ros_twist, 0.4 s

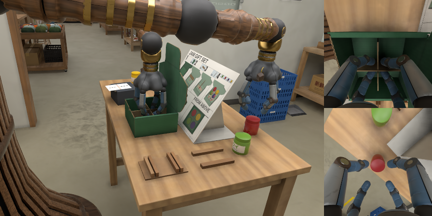R 905 -166 125, 0 0 -100, 1 100 0, 75, tips 0 -47 179, 47 0 179, 0 47 179, -47 0 179. L 518 5 58, 0 0 -100, 71 71 0, 28, tips 0 24 178, 24 0 179, 0 -24 179, -23 0 178. Base. Camera 254 -880 505, 31 85 -42, 95 -32 4

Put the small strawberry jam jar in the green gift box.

right_twist: {linear: {x: 0.000, y: -0.003, z: -0.001}, angular: {x: 0.00, y: 0.00, z: 0.00}}
right_gripper: {position: 0.075}
right_thumb: {thumb_x: 0.000, thumb_y: 0.000, thumb_z: 0.000}
right_index: {index_x: 0.000, index_y: 0.000, index_z: 0.000}
right_middle: {middle_x: 0.000, middle_y: 0.000, middle_z: 0.000}
right_ring: {ring_x: 0.000, ring_y: 0.000, ring_z: 0.000}
left_twist: {linear: {x: 0.001, y: -0.003, z: -0.001}, angular: {x: 0.00, y: 0.00, z: 0.00}}
left_gripper: {position: 0.028}
left_thumb: {thumb_x: 0.000, thumb_y: 0.000, thumb_z: 0.000}
left_index: {index_x: 0.000, index_y: 0.000, index_z: 0.000}
left_middle: {middle_x: 0.000, middle_y: 0.000, middle_z: 0.000}
left_ring: {ring_x: 0.000, ring_y: 0.000, ring_z: 0.000}
cmd_vel: {linear: {x: 0.000, y: 0.000}, angular: {z: 0.000}}
